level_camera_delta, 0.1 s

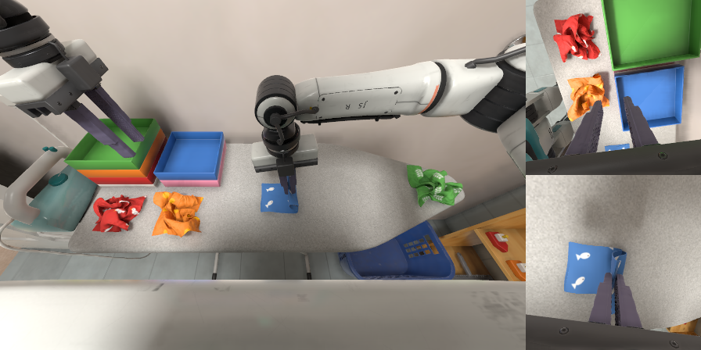R 73 410 244, 20 98 0, 98 -20 1, 6. L -281 268 269, 13 99 0, 1 0 100, 36. Base. Head 0 55. Camera 1343, 0 82 57, 100 0 0

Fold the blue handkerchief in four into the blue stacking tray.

R482510500501500488501 L453498505500500507500 B500500500 E500500
